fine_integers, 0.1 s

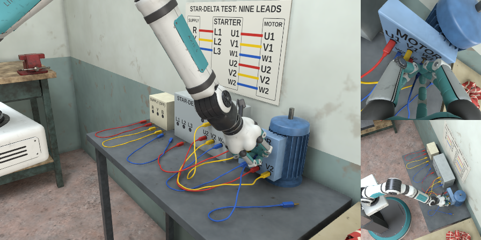R 648 -326 109, 67 -17 -72, -46 -86 -21, 7, tips 0 -11 140, 6 -3 138, 6 7 139, -3 13 141, -11 -9 141. Base. Camera -56 -674 493, 69 63 -35, 68 -74 0
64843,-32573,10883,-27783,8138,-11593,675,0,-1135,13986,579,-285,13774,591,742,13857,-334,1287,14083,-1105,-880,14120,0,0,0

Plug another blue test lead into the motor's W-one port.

65212,-32616,10883,-27786,8134,-11596,0,0,44,13177,-1030,313,12482,-550,-814,12435,471,-911,12286,1047,517,12300,-4,1,-1
